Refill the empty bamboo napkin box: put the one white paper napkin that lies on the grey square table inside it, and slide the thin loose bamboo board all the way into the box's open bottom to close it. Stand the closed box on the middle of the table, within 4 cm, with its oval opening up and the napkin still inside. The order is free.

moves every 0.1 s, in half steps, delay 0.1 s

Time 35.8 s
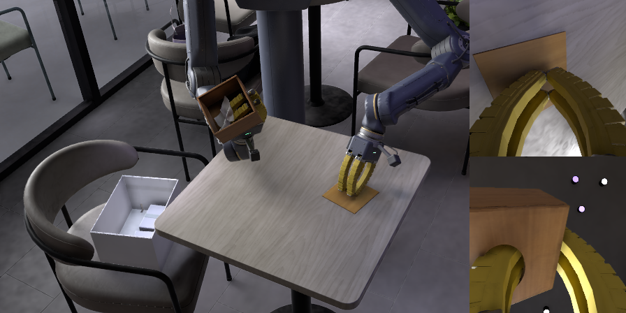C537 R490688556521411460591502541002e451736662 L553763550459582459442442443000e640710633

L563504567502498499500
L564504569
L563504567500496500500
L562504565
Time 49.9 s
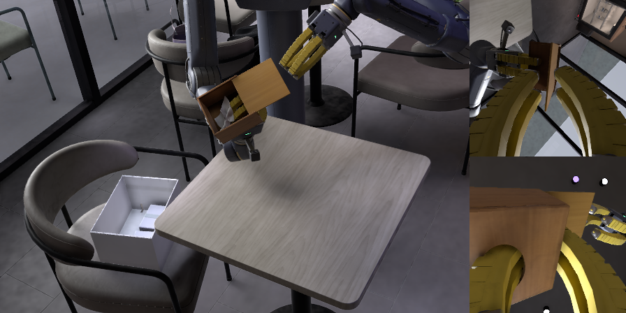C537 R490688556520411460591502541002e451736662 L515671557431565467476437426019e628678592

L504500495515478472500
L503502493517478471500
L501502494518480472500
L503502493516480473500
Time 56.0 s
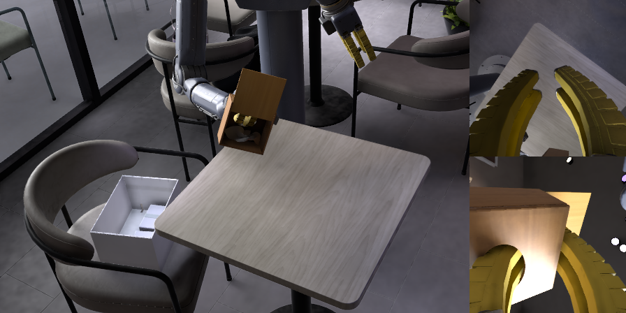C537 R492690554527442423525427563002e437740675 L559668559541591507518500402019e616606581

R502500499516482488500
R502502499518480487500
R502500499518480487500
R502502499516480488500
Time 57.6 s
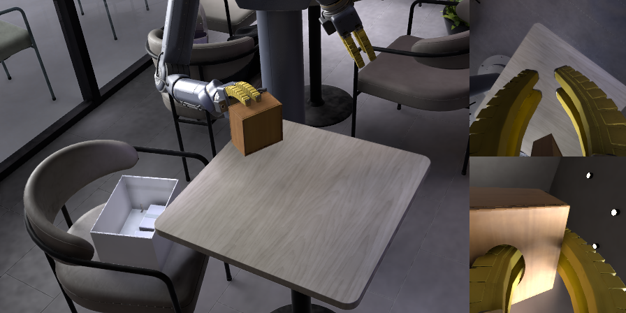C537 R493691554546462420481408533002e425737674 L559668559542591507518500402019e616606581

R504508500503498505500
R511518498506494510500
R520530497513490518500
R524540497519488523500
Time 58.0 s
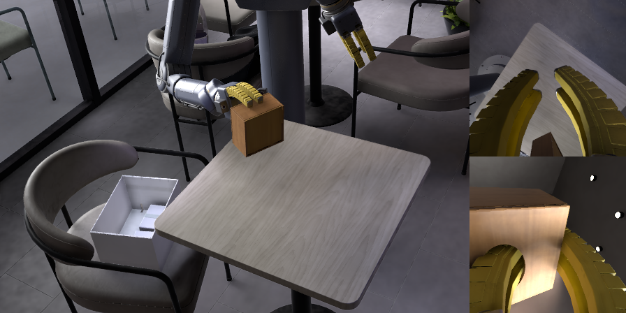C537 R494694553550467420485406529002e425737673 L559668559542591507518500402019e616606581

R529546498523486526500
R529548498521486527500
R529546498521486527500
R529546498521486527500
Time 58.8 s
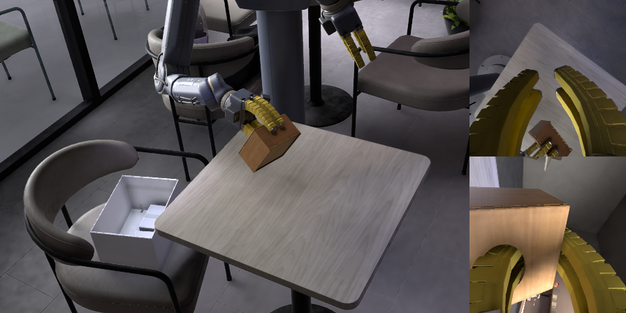C537 R507714552569516430519402497002e423732662 L559668559542591507518500402019e616606581

R527546498521486527500
R528546499522486528500
R528546499522486528500
R528546499524486527500
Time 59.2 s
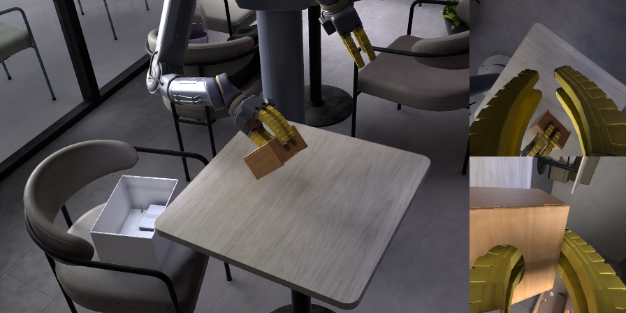C537 R513724552571540442539409485002e421724650 L559668559542591507518500402019e616606581

R528546499524486527500
R528546499522484528500
R528544499521484527500e525456438
R526544500521486527500
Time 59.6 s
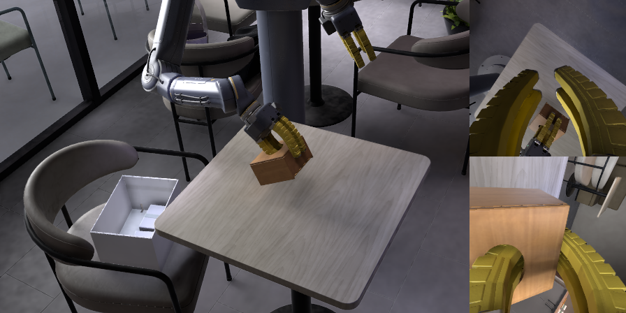C537 R519735551566562458558422476002e423714637 L559668559542591507518500402019e616606581

R528544499521486527500
R525546499522486528500
R522544501520488525500
R516540499515492521500
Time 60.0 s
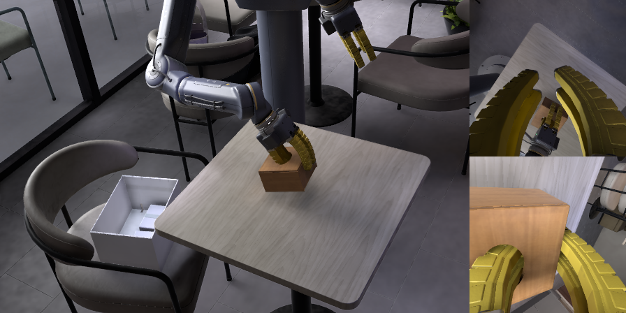C537 R525745551556579476574439471002e432705624 L559668559542591507518500402019e616606581

R509536499509496518500
R503534501505498516500
R500534500504500514500
R500532500505500511500e524500497
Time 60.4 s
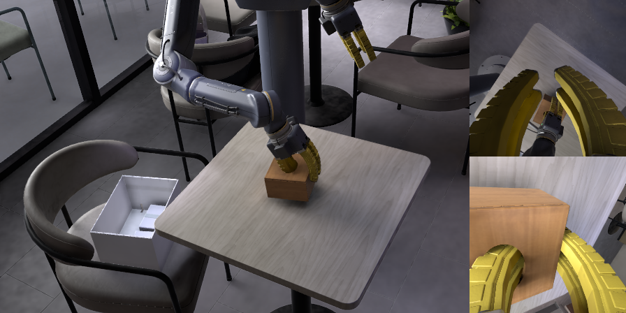C537 R526753551546587483582451470002e438701620 L559668559542591507518500402019e616606581

R503524501503500508500
R503514501500500504540
R505504497501500502540
R507502496501500502540
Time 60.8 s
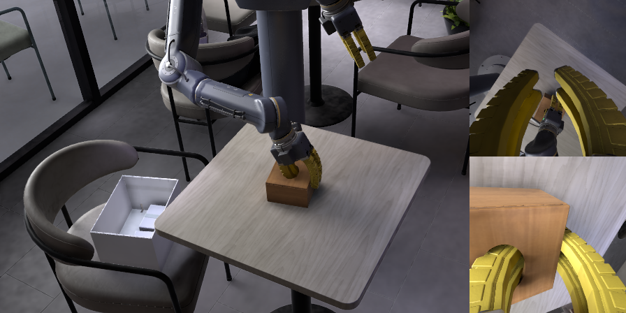C537 R527757551542590485584455469002e441702620 L559668559542591507518500402019e616606581

R508502497500500500540
R506500499500500500540
R504500500500500500540
R506500499500500500529
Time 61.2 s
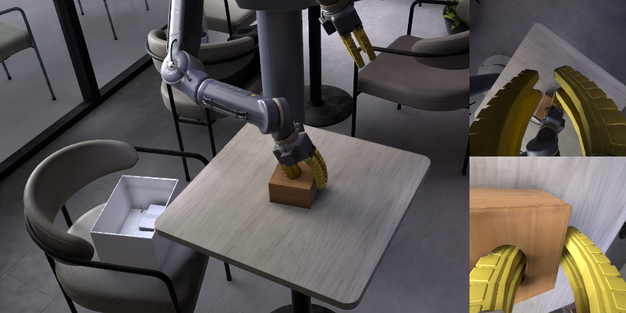C537 R528757550541590485584456469039e443701619 L559668559542591507518500402019e616606581

R506502499
R506500499
R506500499
R506500499
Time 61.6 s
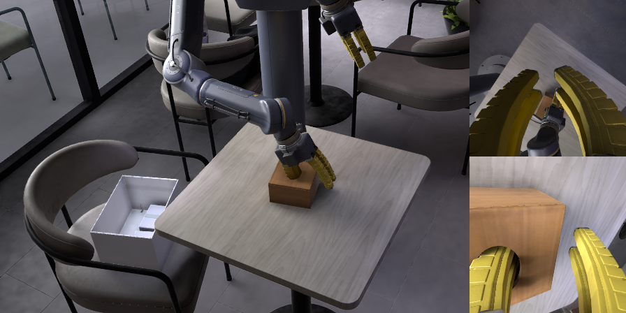C537 R530757550542590485584456469062e444701619 L559668559542591507518500402019e616606581

R506500499
R504500500502500503500
R500506500504500514500e516474481
R496510500507500522500e524454466
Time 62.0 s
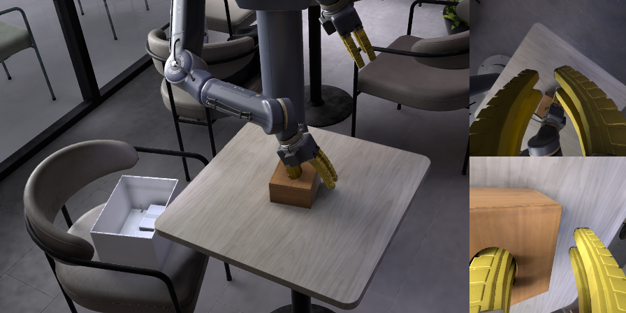C537 R531758550540591486585458468062e446699617 L559668559542591507518500402019e616606581

R491508501508500528500
R488502503508500528500
R487482506507500519500
R487464506504500510500
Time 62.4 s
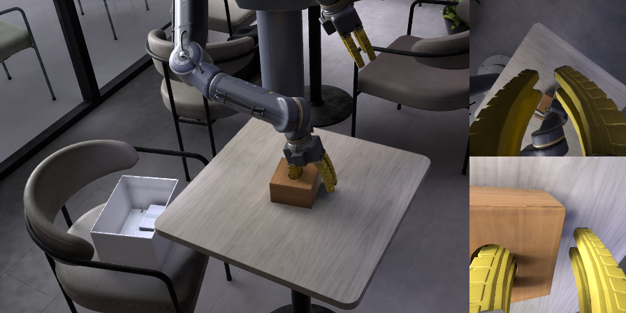C537 R529759550522597492591476467062e451689611 L559668559542591507518500402019e616606581

R486448504
R486440504
R481434507501498497500
R473432510497500492500e444482497
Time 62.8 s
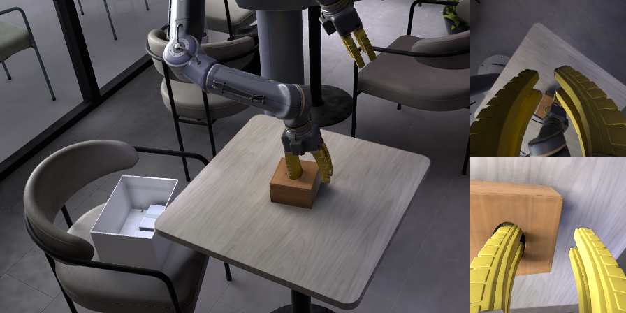C537 R526747551520598492592479467062e444682608 L559668559541591507518500402019e616606581

R456428513495500484500e419496510
R447430517495500480500e402504521
R451444516496500482500
R468462513496498486500
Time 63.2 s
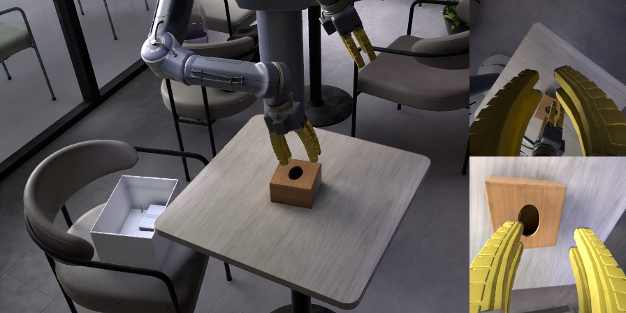C537 R516732555530594488589467468062e426682612 L559668559541591507518500402019e616606581

R484480505499498491500
R494494501
hold
hold
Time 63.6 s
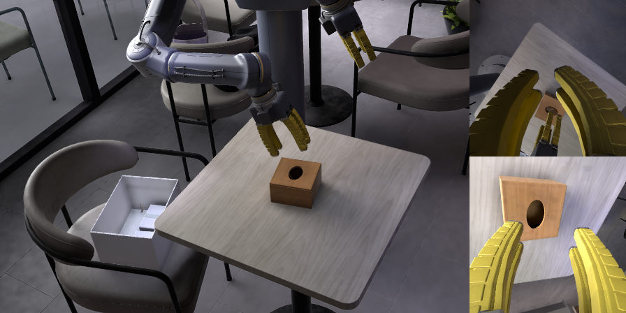C537 R513728556535593487587462469062e422683613 L559668559541591507518500402019e616606581

hold
hold
hold
hold
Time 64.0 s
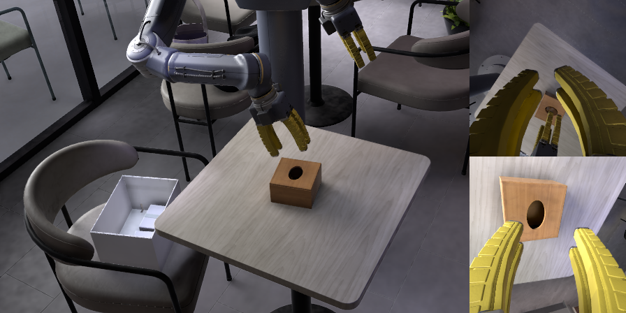C537 R513728556535593487587462469062e422683613 L559668559542591507518500402019e616606581

hold
hold
hold
hold
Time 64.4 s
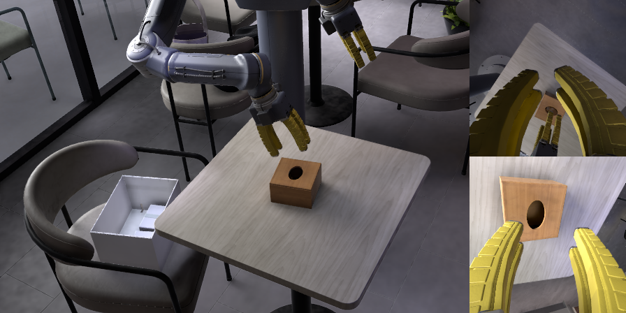C537 R513728556535593487587462469062e422683613 L559668559542591507518500402019e616606581

done
